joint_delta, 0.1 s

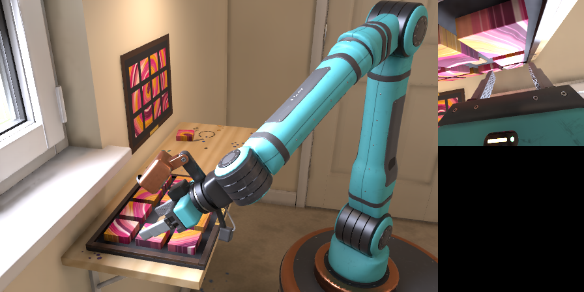R joints -43 -1 118 -65 48 96, 633 332 893, 79 -19 -59, 23 97 0, 72. Camera 495 991 1372, 1 -91 -42, -100 -1 0

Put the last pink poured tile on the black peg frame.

R523482499519542499500
